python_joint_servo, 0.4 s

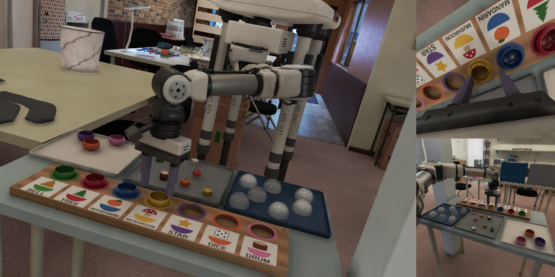R joints -47 99 96 83 -99 -85 -35, 821 62 55, 0 0 -100, 0 -100 0, 56. Torso joints 510. Base. Camera 1406 417 411, -87 -38 -32, -45 88 17
arm.servo_j([-0.828, 1.720, 1.680, 1.452, -1.733, -1.484, -0.607])
arm.gripper.move(0.056)
torso.move(0.510)
base.move(0.000, 0.000, 0.000)

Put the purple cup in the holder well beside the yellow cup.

arm.servo_j([-0.763, 1.756, 1.652, 1.624, -1.754, -1.483, -0.844])
arm.gripper.move(0.059)
torso.move(0.511)
